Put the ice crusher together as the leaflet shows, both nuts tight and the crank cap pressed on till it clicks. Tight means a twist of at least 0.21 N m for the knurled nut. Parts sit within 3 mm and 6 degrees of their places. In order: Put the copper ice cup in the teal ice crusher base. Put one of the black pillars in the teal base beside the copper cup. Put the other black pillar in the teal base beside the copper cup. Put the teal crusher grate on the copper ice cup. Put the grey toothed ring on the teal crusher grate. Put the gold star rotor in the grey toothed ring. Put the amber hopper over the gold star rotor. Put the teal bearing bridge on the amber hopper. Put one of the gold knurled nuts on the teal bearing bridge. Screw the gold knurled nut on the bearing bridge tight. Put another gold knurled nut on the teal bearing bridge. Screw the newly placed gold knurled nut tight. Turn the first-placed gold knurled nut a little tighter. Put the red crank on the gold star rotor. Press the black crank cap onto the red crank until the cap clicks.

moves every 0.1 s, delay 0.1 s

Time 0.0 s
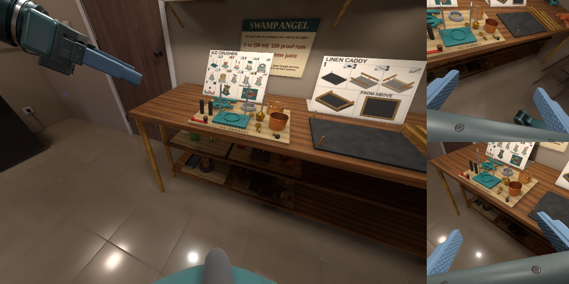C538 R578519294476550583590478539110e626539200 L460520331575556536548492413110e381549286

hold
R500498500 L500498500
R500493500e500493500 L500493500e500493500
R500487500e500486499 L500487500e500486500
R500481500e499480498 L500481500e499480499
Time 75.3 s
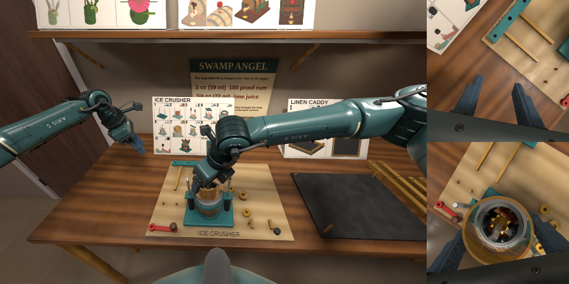C538 R493595324477594526573499568089e581530305 L430595365531594515543500410044e384552288

R500506500
R500504500
R500504500
R500504500
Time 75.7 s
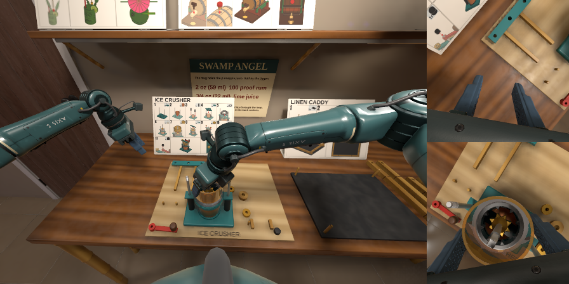C538 R493598324477594526573499568089e581532305 L430595365531594515543500410044e384552288

R500503500
R500503500
hold
R500501500
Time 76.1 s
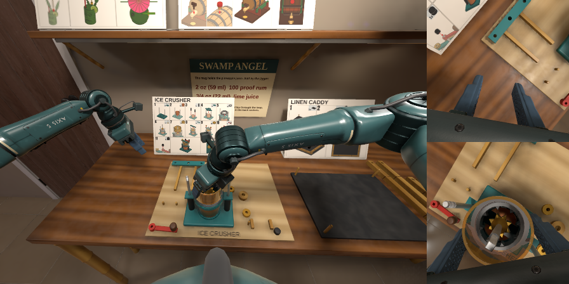C538 R493600324477594526573499568089e581533306 L430595365531594515543500410044e384552288

hold
hold
R500501500500500500513
hold
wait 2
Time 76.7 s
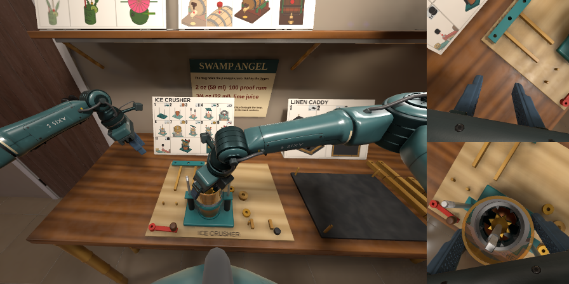C538 R493600324477594526573499568101e580533306 L430595365531594515543500410044e384552288

hold
hold
R503488497 L508506504500503500500
R506475494 L516513507500506500500
R507463493 L525521511500510500500
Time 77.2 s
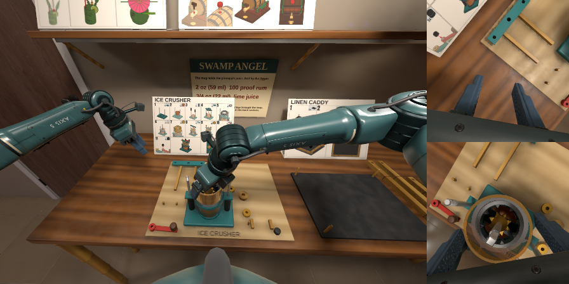C538 R494597323477594526573499568102e581533305 L432596366532594514541500409044e385552289

R507459494500500500496 L531526514500512500500
R511464499500502500500e511479490 L535528516500513500500
R518476505500504500493 L535529516500513500500
R526489510500506500500 L535529515501514500500
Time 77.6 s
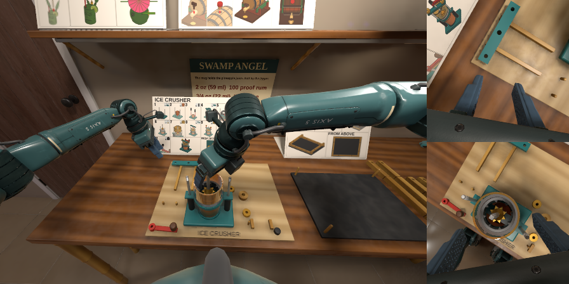C538 R498582322477594527575499566094e586524302 L445607372534594508524499403044e395556297

R532499512500507500494 L534528515501514500500
R535506513499508499500 L533527515501513500500
R536509514499508499490 L531526514500511500500
R541512516500509500500 L523520511500509501500
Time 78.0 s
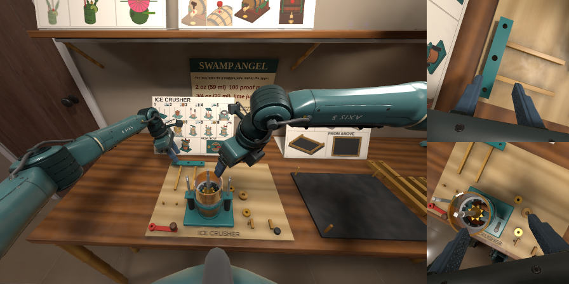C538 R512581327481594529581499558081e595524296 L460619378535594501504500400044e413561306

R546514517500511500490e529509480 L516513507500506501500
R550515518500512500500e530510477 L508506504501503500500
R550514519500511500490e527511477
R550514519500511500500e524510477
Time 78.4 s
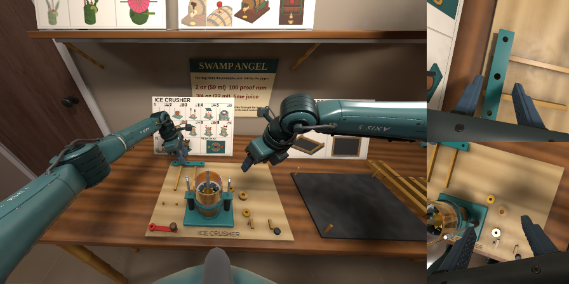C538 R531587335485594531589499545062e608529288 L466624381535594499497500400044e427562310

R550514519500512499490
R549514519500512499500
R546513517500511500496
R537511514500508500500
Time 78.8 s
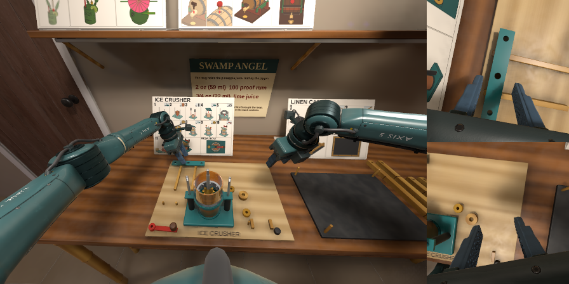C538 R552593342491594533596499529044e617533279 L465624381535594499497500400044e426562310

R525507509500505500500
R512503505500503500500
R504501502
hold
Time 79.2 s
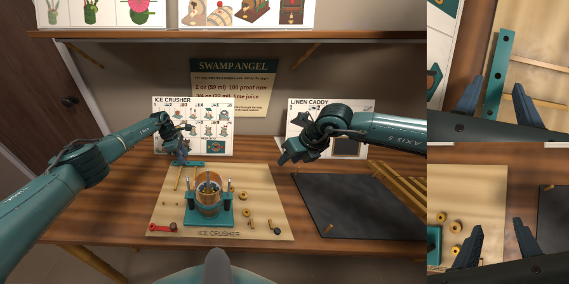C538 R562596346492594533597500523044e620536275 L465624381535594499497500400044e426562310

hold
hold
hold
R500500499
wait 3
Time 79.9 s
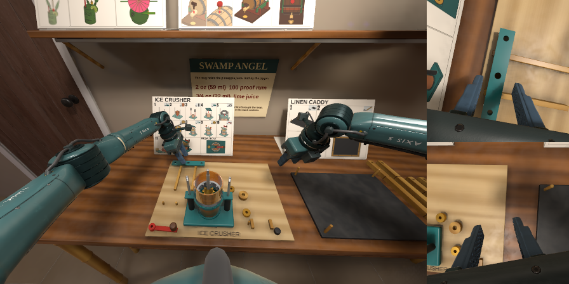C538 R562596346493594534597499523044e620536275 L465624381535594499497500400044e426562310

L502506500
L505512500
L506515500
L506514501
R499499500 L505513500
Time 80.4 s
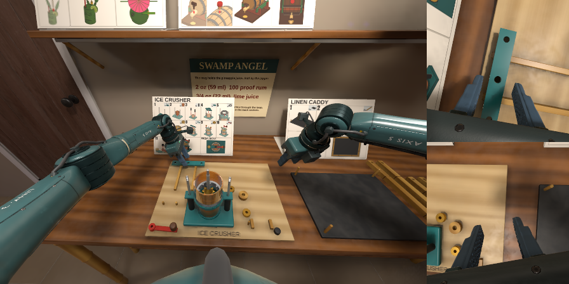C538 R562596346493594534597500523044e620536275 L467628381535594499497500400044e429564310

L504511500
L502506500
L501502500
hold
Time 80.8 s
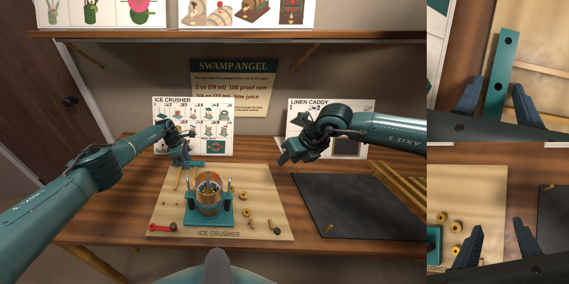C538 R561596346493594534597500523044e620535275 L469632381535594499497500400044e433565310

L500500500500500500460
L500500500500500500460
L500500500500500500460
hold
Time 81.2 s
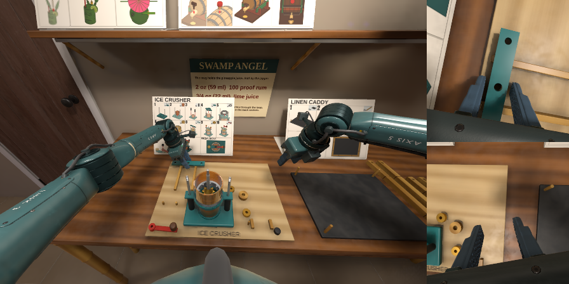C538 R561596346493594534597500523044e620535275 L469632381535594499497500400032e433565310

hold
hold
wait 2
L500487500
L500472500
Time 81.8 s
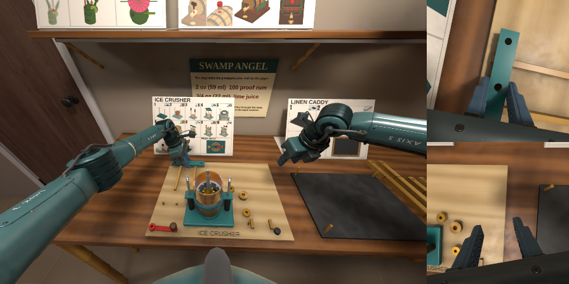C538 R561596346493594534597500523044e620535275 L469632381535594499497500400026e433565310

L501458497
L504452490
L509452480
L514457470
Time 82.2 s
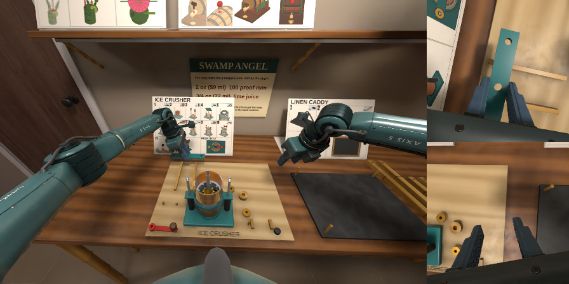C538 R561596346493594534597500523044e620535275 L469617379535594499497501400026e423560310

L518463462
L519466459
L520469458
L520469458
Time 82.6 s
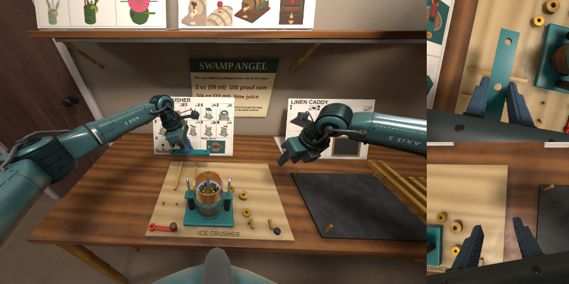C538 R561596346493594534597500523044e620535275 L476600364534594500497501400026e410555306

L520469457
L520469458
L519472461
L517475465
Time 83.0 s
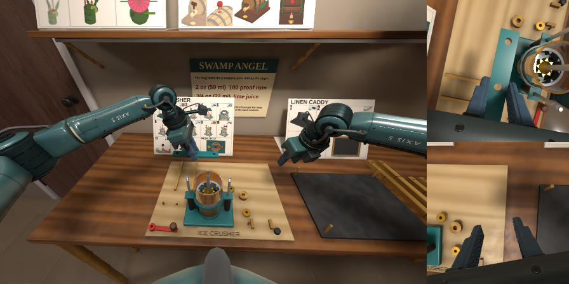C538 R561596346493594534597500523044e620536275 L484587347534594500497501400026e405551305

L513480472
L511484478
L509487481
L509488481
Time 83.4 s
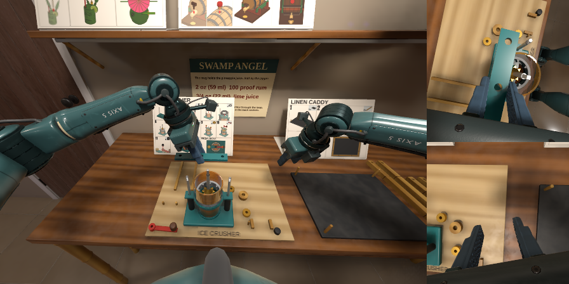C538 R561596346493594534597500523044e620535275 L490579334534594499497500400026e405547305

L509490480
L509493481
L507502487
L504511494
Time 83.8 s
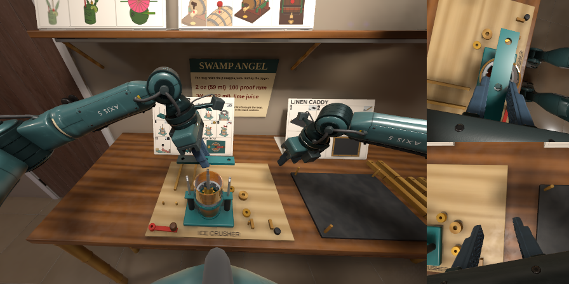C538 R561596346493594534597500523044e620535275 L494575326534594499497500400026e406545306

L501510498
L500504499
hold
hold
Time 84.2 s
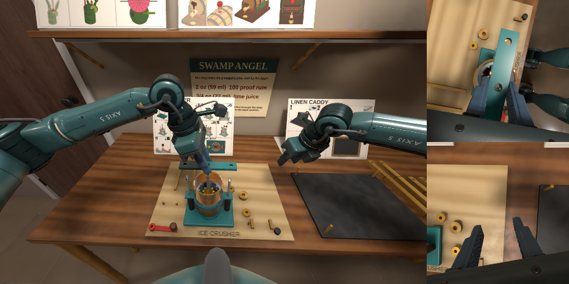C538 R561596346493594534597500523044e620535275 L495578324535594499497500400026e406547305

L499504500
L499507500
L499507500
L499504500
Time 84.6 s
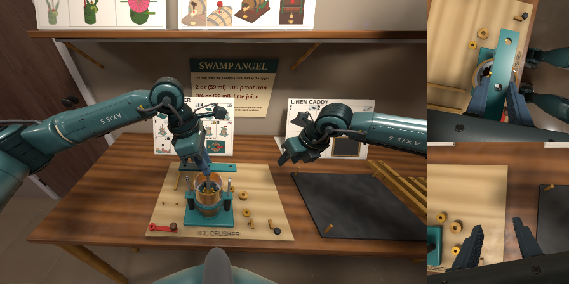C538 R561596346493594534597500523044e620535275 L494579324534594499497500400026e406548305

L500504500
L500505500
L500504500
hold
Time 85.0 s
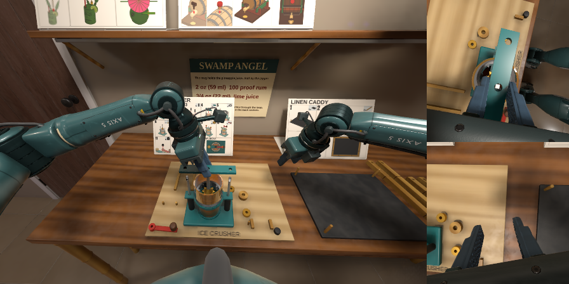C538 R561596346493594534597500523044e620535275 L494582324535594499497500400026e406549305

hold
hold
L500506500
L500512500
L500511500
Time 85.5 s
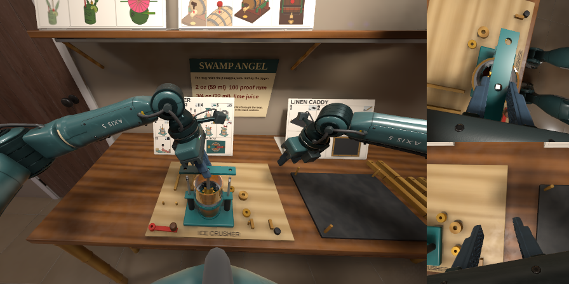C538 R561596346493594534597500523044e620535275 L494583324535594499497500400026e405549305

L500506501
L500504500
L500505500
hold
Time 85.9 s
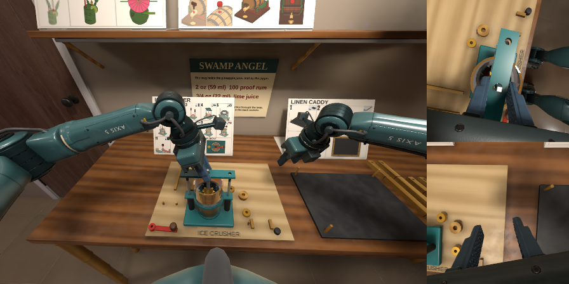C538 R561596346493594534597500523044e620535275 L494586324534594499497500400026e405551304

L500501500
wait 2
L500501500
L501503500
L501504500
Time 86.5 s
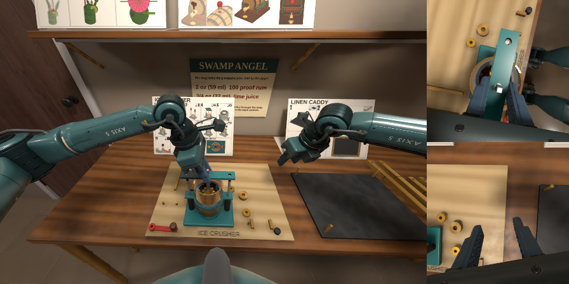C538 R561596346493594534597500523044e620535275 L494588324534594499497500400026e405552304

L500504500
L500506500
L500508500
L500509500
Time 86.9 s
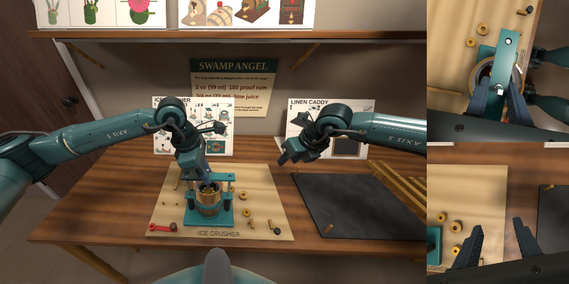C538 R561596346493594534597500523044e620535275 L494590324534594499497500400026e405553304

L500509500
L500507500
L499505500
L499503500
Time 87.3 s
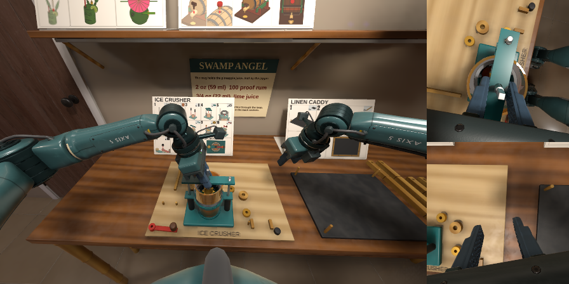C538 R561596346493594534597500523044e620535275 L495593324534594499497500400026e405555304

L500503500
hold
hold
L500501500500499500512
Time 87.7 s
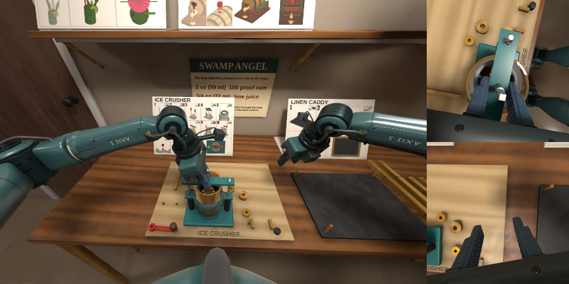C538 R561596346493594534597500523044e620536275 L494594324535594499497500400026e405555304

hold
hold
hold
hold
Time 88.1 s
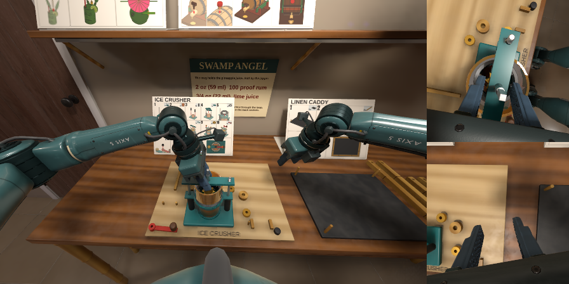C538 R561596346493594534597500523044e620535275 L494595324535594499498500400038e405555304

hold
R490507500498500499500 L496489500
R479515499496500499500 L491478500
R467523499493500498500e478500529 L485474501500499500500
R460527499492500498500 L481479502500498500500
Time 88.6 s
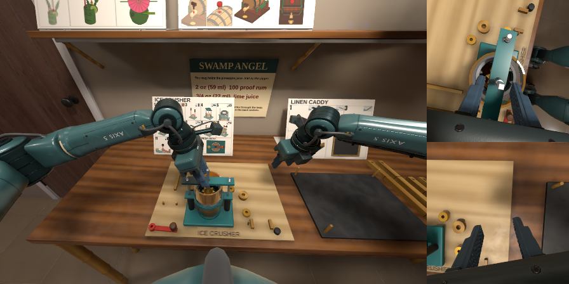C538 R556600346494595530597499523044e617536279 L492589324535594499498500400038e403553303

R456529499491500498500 L472489503500495500500
R456530499491500498500 L462499503499491500500
R456529499491500497500 L454503504499488500500
R455529499490500498500 L448504505500487500500
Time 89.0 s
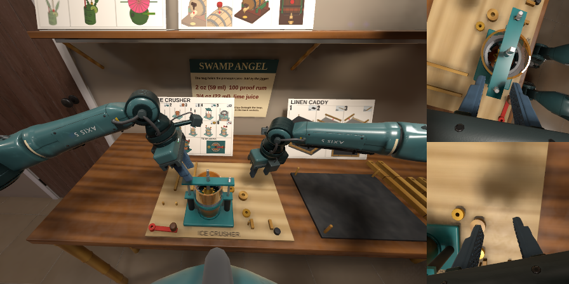C538 R537613345497598517597499523044e603539294 L479585325535594502507500400038e394551298

R457528499491500498500 L446504505500487501500e464495464
R459527499492500498500 L446504505500487501503e468494463
R468521499494500499500 L449503504500488500500e471495462
R478514499496500499500e475507508 L453504504500489500500
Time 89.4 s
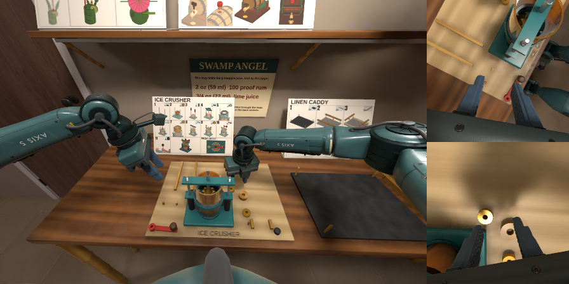C538 R519624345500600504597499523044e584546305 L456586328533594509526500404041e379549283

R489506500498500500500 L462503503500491500500
L469503503500492500500
R501501500 L472504503500493501500
L473504503500493501500
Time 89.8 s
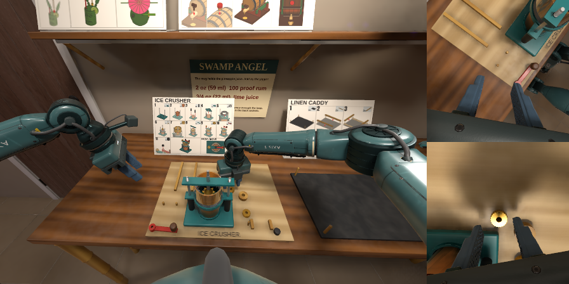C538 R515627345501600501597499523044e577549307 L440589329532594514539500408041e371548270

L474506502500494500500
L476509502500494500500
L484513501500496500500
L492516501
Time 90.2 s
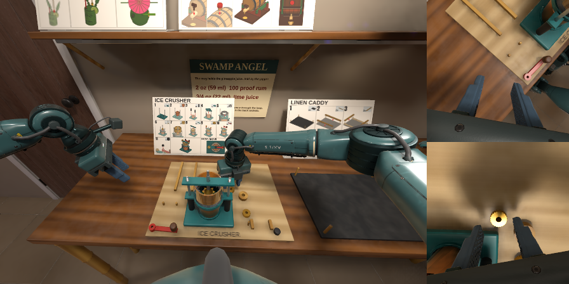C538 R515627345500600501597499523044e578549307 L430592330531594516547500412041e368547263

L498512500
hold
L500500500
hold
hold
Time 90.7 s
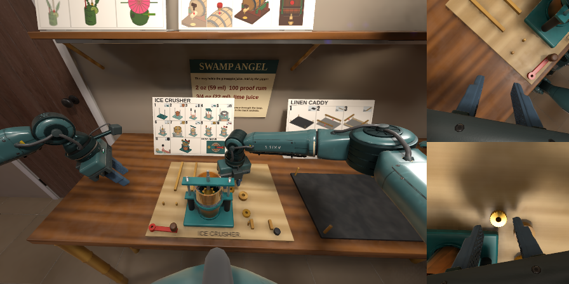C538 R515627345500600501597499523044e577549307 L429595330531594517547500412041e367548261

hold
hold
R501501500
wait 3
R500509500
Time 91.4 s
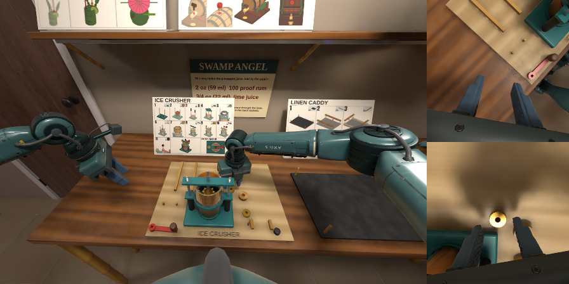C538 R516627345500600501597499523044e578549307 L429595330531594517547500412041e367548261

R500518500
R500521500
R499517500
R499510500
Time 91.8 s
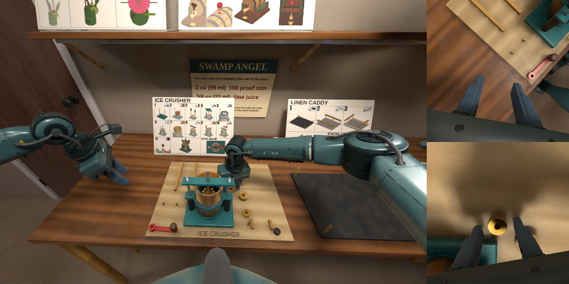C538 R516634345500600501597499523044e577552307 L429595330531594517547500412041e367548261

hold
hold
R500500500500500500460
R500500500500500500460
R500500500500500500460
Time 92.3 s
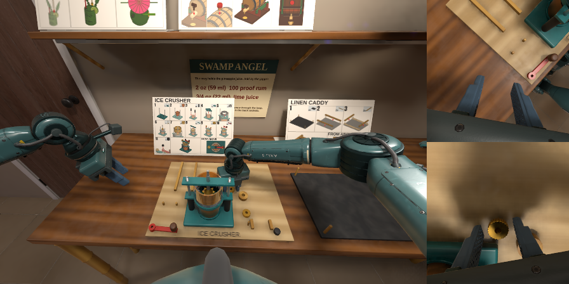C538 R515636345500600501597499523044e576553307 L429595330531594517547500412041e367548261

R500500500500500500466
hold
hold
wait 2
R500487500
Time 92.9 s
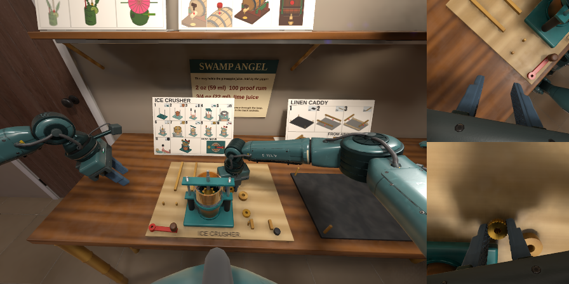C538 R515636345500600501597499523026e576554307 L429595330531594517547500412041e367548261

R500473500
R500458500
R500449500
R500444500
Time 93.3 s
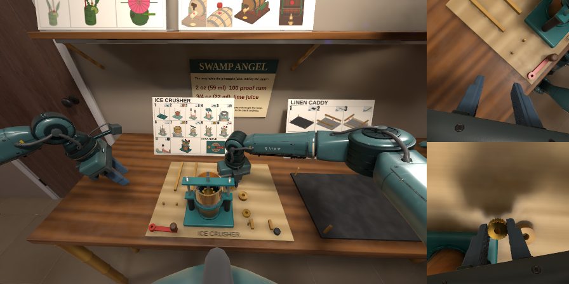C538 R515626344500600502597499523026e578548307 L429595330531594517547500412041e367548261

R499445499
R499444500
R500444500499499500500
R498445498499496500500
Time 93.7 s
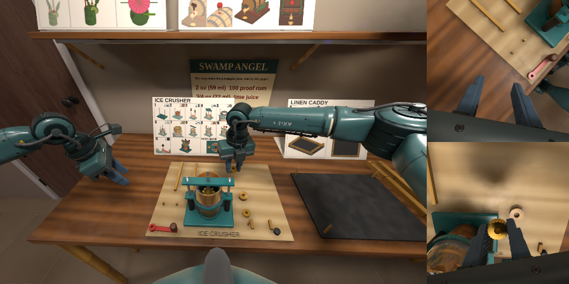C538 R515602345501600502597499522026e580537306 L429595330531594517547500412041e367548261

R494448496500493500500e495473497
R489458494500488500500e491477498
R485472492500484500500
R484486492500482500500
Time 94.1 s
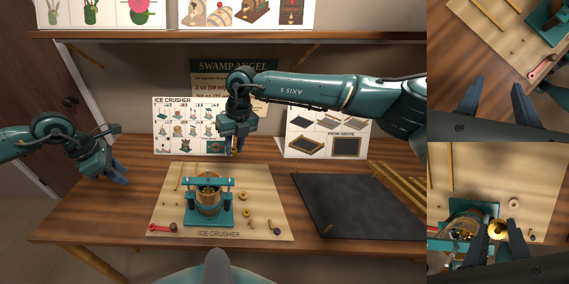C538 R513580343501600501595499532026e579525305 L429595330531594517547500412041e367548261

R484494491500481500500
R483498491500481500500
R483498491500481500500
R484498491500481500500
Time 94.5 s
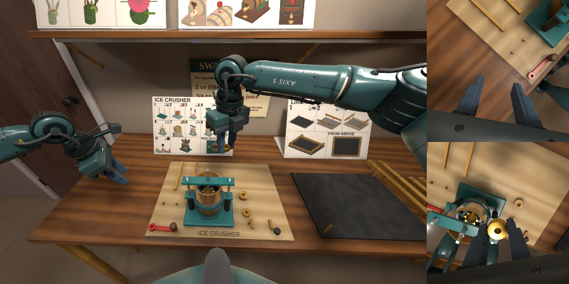C538 R506576339501600501583499556026e574524306 L429595330531594517547500412041e367548261

R484498491499481500500
R484498491499482500500
R483498491500482501500
R483498491500481501500
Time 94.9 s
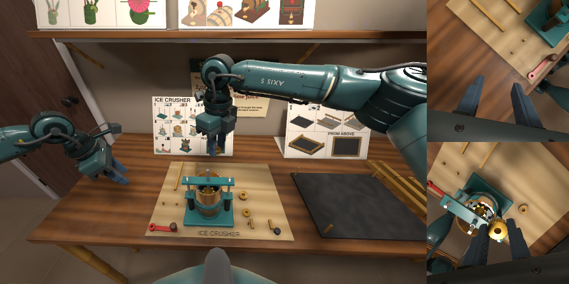C538 R499575336501600500564499577026e569524307 L429595330531594517547500412041e367548261

R483498491500481500500
R484497491500481500500
R484497491501481500500
R484498491500481500500
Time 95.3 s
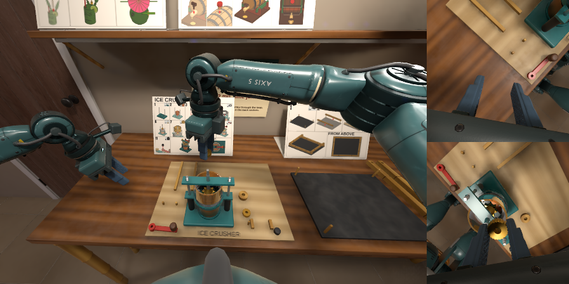C538 R492574332501600500540499592026e564524308 L429595330531594517547500412041e367548261

R484498491500482500500
R484498491500482500500
R485498492500483501500
R485500493500484501500
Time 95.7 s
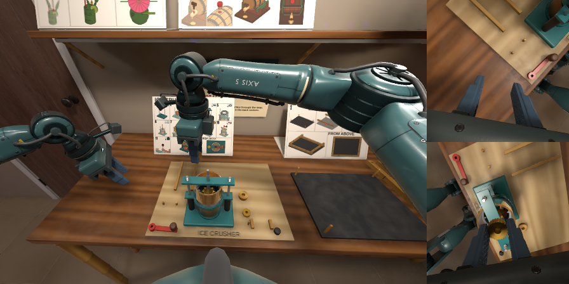C538 R485574328501600501514499599026e558524308 L429595330531594517547500412041e367548261

R487504493500485500500
R489514494500487500500
R491523495500490500500
R495527497500494500500
